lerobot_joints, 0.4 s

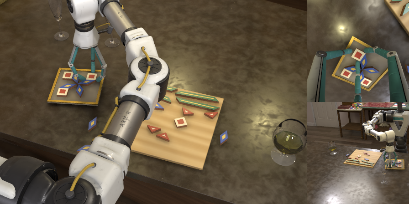R joints 101 2 -83 54 -94 96 33, 658 115 848, 0 0 -100, -95 -32 0, 41, tips 0 -26 199, 24 13 200, -24 13 200. Torso joints 212. Base. Camera -238 -502 1820, 64 28 -72, 40 -92 0
{"j1.pos": 101.1, "j2.pos": 1.9, "j3.pos": -83.3, "j4.pos": 53.6, "j5.pos": -93.6, "j6.pos": 95.6, "j7.pos": 32.9, "grip.pos": 24, "thumb_x.pos": 0.0, "thumb_y.pos": -26.3, "thumb_z.pos": 199.0, "index_x.pos": 24.3, "index_y.pos": 12.9, "index_z.pos": 199.6, "middle_x.pos": -23.6, "middle_y.pos": 13.2, "middle_z.pos": 199.7, "t1.pos": 212.5, "forward.pos": 0.0, "left.pos": 0.0, "turn_left.pos": 0.0}

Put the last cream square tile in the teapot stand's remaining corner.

{"j1.pos": 102.8, "j2.pos": 5.8, "j3.pos": -82.3, "j4.pos": 57.9, "j5.pos": -92.4, "j6.pos": 97.7, "j7.pos": 39.7, "grip.pos": 24, "thumb_x.pos": 0.0, "thumb_y.pos": -27.1, "thumb_z.pos": 199.9, "index_x.pos": 23.7, "index_y.pos": 13.3, "index_z.pos": 199.6, "middle_x.pos": -23.8, "middle_y.pos": 12.8, "middle_z.pos": 199.6, "t1.pos": 212.5, "forward.pos": -0.1, "left.pos": 0.0, "turn_left.pos": 0.0}
